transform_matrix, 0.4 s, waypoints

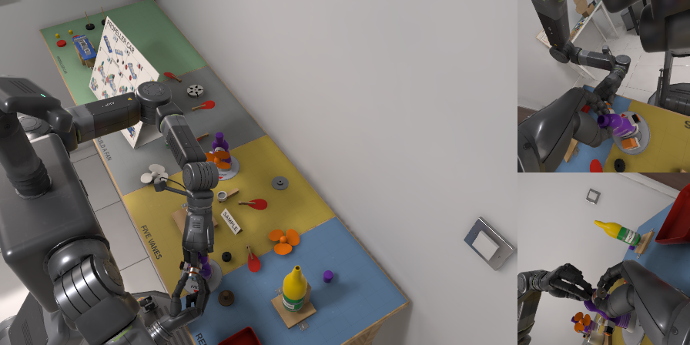R 222 -153 103, 58 75 32, 79 -61 1, 17, tips 16 30 124, 24 62 125, 7 63 125, -10 43 56, -22 42 51. L 257 -109 133, 0 -1 -100, 59 81 -1, 21, tips 14 -28 124, 23 -64 125, 7 -65 124, -10 -43 56, -22 -42 51. Base. Camera 97 -693 1168, 33 55 -77, 86 -51 0
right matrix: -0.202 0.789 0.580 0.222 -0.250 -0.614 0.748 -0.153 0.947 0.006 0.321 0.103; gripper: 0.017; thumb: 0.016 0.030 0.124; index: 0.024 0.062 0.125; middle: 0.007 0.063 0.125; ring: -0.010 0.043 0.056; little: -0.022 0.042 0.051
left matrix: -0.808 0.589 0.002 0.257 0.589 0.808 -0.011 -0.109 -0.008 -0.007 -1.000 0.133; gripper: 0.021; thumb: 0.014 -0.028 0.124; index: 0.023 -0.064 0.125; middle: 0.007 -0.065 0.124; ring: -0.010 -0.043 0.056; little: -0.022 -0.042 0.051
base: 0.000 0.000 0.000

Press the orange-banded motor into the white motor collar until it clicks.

right matrix: -0.202 0.791 0.578 0.226 -0.251 -0.612 0.750 -0.147 0.946 0.006 0.323 0.104; gripper: 0.002; thumb: 0.018 0.047 0.120; index: 0.022 0.054 0.122; middle: 0.006 0.055 0.122; ring: -0.010 0.043 0.055; little: -0.021 0.042 0.051
left matrix: -0.806 0.592 0.000 0.256 0.592 0.806 -0.004 -0.108 -0.002 -0.003 -1.000 0.123; gripper: 0.006; thumb: 0.019 -0.061 0.111; index: 0.021 -0.050 0.120; middle: 0.006 -0.050 0.118; ring: -0.010 -0.043 0.055; little: -0.021 -0.042 0.051
